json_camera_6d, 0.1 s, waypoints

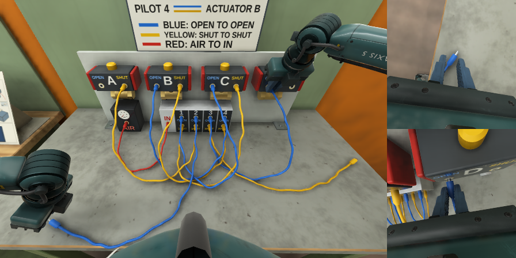R 268 -139 537, 0 31 95, 100 -1 0, 12. L -371 218 394, -51 69 52, -1 -61 80, 23. Base. Head 0 42. Camera 492, 0 -74 -67
{"right": {"position": [0.268, -0.139, 0.537], "rotation": [-0.005, -0.950, 0.311, 1.000, -0.005, -0.001], "gripper": 0.012}, "left": {"position": [-0.371, 0.218, 0.394], "rotation": [-0.862, -0.397, -0.314, -0.011, -0.605, 0.796], "gripper": 0.023}, "base": [0.000, 0.000, 0.000], "head": [0.001, 0.734]}

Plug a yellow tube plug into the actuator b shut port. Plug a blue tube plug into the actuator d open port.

{"right": {"position": [0.268, -0.150, 0.549], "rotation": [-0.004, -0.951, 0.311, 1.000, -0.005, -0.001], "gripper": 0.000}, "left": {"position": [-0.372, 0.219, 0.394], "rotation": [-0.862, -0.397, -0.314, -0.012, -0.605, 0.797], "gripper": 0.023}, "base": [0.000, 0.000, 0.000], "head": [0.014, 0.728]}
